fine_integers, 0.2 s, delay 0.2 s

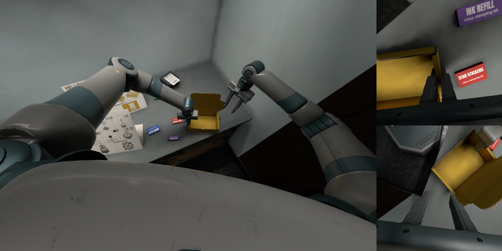R 605 -154 209, -9 11 -99, 67 74 2, 50. L 553 93 26, 10 1 -99, -14 99 0, 8. Base. Camera 120 12 873, 44 8 -90, 18 -98 0
60528,-15357,20930,-10780,-28134,-1090,5011,55270,9298,2618,-2145,30306,76,848,0,0,0

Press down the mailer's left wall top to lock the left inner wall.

65463,-13546,23516,-17585,-21701,-3349,5011,55202,9222,2607,-2176,30313,127,0,18,1,1
